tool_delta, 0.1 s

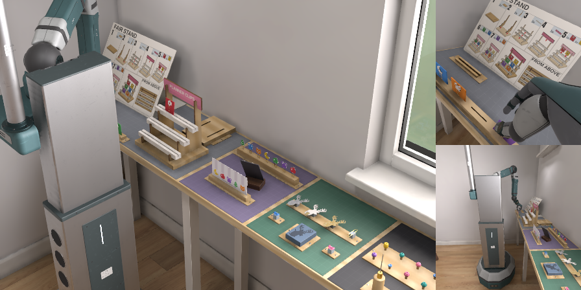R -469 1332 2362, -28 95 12, 59 7 80, 9, tips 15 29 124, 15 64 125, 6 44 75. Base. Camera 2245, 0 54 84, 100 1 0

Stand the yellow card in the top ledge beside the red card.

R501500500500500500499t500500500i500500500m500500499 B552500501
